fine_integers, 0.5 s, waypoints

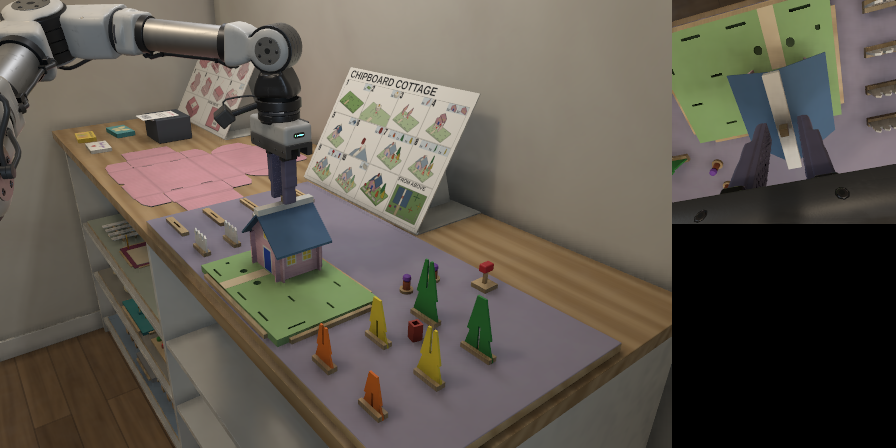R 666 61 160, 0 -1 -100, -1 100 -1, 27. Base. Camera 270 -667 481, 51 75 -42, 82 -57 -1
66564,6100,16006,197,-31410,117,2672,0,0,0

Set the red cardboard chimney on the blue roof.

68304,-2695,16845,-890,-31408,128,3624,5,-14,2
